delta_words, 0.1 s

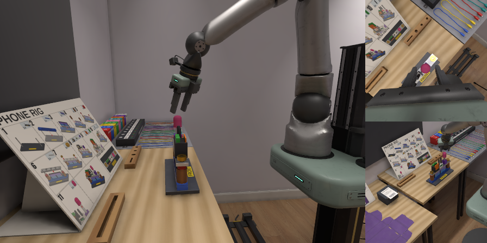R -15 99 717, -28 93 24, 64 0 77, 47. Base. Camera 1129, 0 20 98, 100 1 0

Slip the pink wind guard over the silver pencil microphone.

R right 21 up 23 near 3 tipnear 6 tipright 6 open 40 B500500500
